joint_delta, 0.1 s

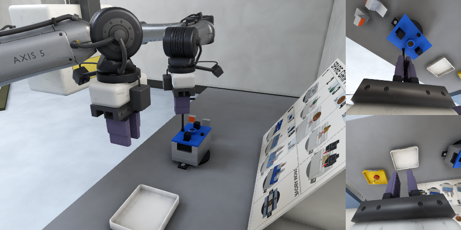R joints 89 67 -78 111 94 -101 44, 464 -367 185, 0 0 -100, -1 100 0, 19. L joints 94 0 -91 86 94 -90 -65, 473 -117 142, 1 0 -100, 50 -87 0, 5. Torso joints 283. Base. Camera 701 -684 390, -38 83 -40, 91 41 -2

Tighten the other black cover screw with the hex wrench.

R504500502500503496500500 L501502501502504500211495 T496
